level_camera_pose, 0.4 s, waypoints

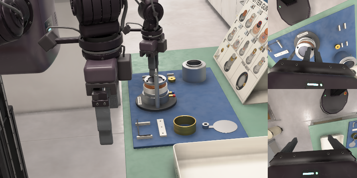R -68 358 616, 0 100 0, 4 0 100, 110. L 28 562 1262, 0 100 0, 40 0 92, 12. Base. Camera 672, -3 44 90, 100 7 0
R483589404500600500504500600110 L507641566500600500540500592012 B500500500

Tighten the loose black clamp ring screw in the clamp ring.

L507641566500600500512500599012
